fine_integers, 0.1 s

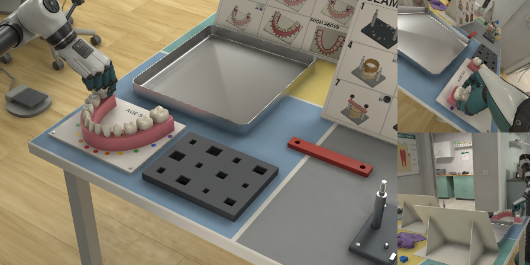R 626 -250 60, 14 0 -99, -10 -100 -1, 20, tips 14 22 124, 14 70 125, 7 46 63, -10 43 56, -22 42 51. Base. Camera -440 -964 884, 73 32 -60, 39 -92 -2
62598,-25011,5986,-31260,1540,-2173,2047,1405,2212,12419,1440,6962,12527,654,4556,6254,-991,4317,5590,-2189,4203,5055,0,0,0

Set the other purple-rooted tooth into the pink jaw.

62600,-25001,5926,-31250,1544,-2169,2434,1409,1918,12414,1444,7260,12521,657,4510,6290,-1014,4262,5572,-2152,4205,5045,4,-4,0
